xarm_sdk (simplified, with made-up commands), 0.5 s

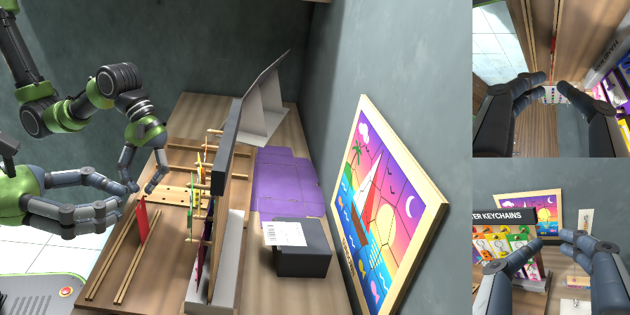R 481 -460 321, 100 -3 -8, -3 -100 0, 22, tips 0 -20 145, 12 19 147, -12 19 146. L 488 -192 153, -8 -50 -86, 97 -25 6, 14, tips 0 16 145, 12 -15 147, -12 -15 147. Base. Camera 565 -845 614, 16 85 -50, 99 -13 9
right.set_servo_cartesian([481.2, -459.6, 320.8, -178.7, -85.3, -2.9])
right.set_gripper_position(148)
right.move_thumb(0.0, -20.2, 145.4)
right.move_index(11.5, 18.8, 146.5)
right.move_middle(-11.5, 19.0, 146.4)
left.set_servo_cartesian([487.8, -191.8, 153.2, 176.4, 30.0, 73.4])
left.set_gripper_position(97)
left.move_thumb(0.0, 16.2, 145.2)
left.move_index(11.5, -15.4, 146.6)
left.move_middle(-11.5, -15.1, 146.5)
base.move(0.0, 0.0, 0.0)

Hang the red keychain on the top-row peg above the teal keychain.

right.set_servo_cartesian([481.3, -459.8, 320.7, -178.1, -85.3, -3.4])
right.set_gripper_position(147)
right.move_thumb(0.0, -19.8, 145.5)
right.move_index(11.5, 19.1, 146.6)
right.move_middle(-11.5, 19.2, 146.4)
left.set_servo_cartesian([490.5, -191.3, 127.1, 177.4, 29.9, 72.8])
left.set_gripper_position(98)
left.move_thumb(0.0, 16.3, 145.2)
left.move_index(11.5, -15.5, 146.5)
left.move_middle(-11.5, -15.2, 146.5)
